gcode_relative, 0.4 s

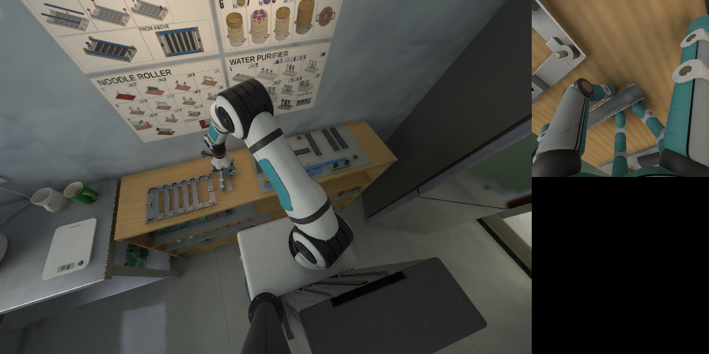R 567 221 816, 0 0 -100, 1 -100 0, 38, tips 0 -27 146, 112 -36 130, 16 22 146, -16 22 146, -112 -37 129. Base. Camera 7 168 1631, 49 -15 -86, -30 -96 0

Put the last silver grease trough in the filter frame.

G91 G1 X0.0 Y0.4 Z-0.1 A0.0 B0.0 C0.0 S30.3
M100 (thumb) 0.0 4.1 0.0
M100 (middle) -3.0 -4.0 0.2
M100 (ring) 3.0 -4.4 0.2
